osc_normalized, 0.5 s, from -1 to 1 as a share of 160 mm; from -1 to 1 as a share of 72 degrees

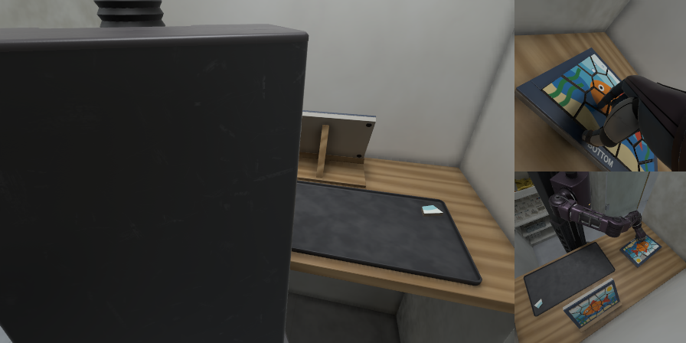R 519 101 861, 2 -1 -100, 96 -28 2, 27, tips 13 12 105, 12 65 106, 6 38 53, -8 35 47, -18 35 43. Base. Camera -325 -34 1307, 83 -23 -50, -27 -96 0

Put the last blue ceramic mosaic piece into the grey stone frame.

[-0.003, -0.003, -0.003, 0.000, 0.000, 0.000, 0.35, 0.000, 0.011, -0.001, 0.000, 0.000, 0.000, 0.000, -0.004, 0.051, 0.001, -0.006, 0.043, -0.003, -0.003, 0.032, 0.000, 0.000, 0.000]
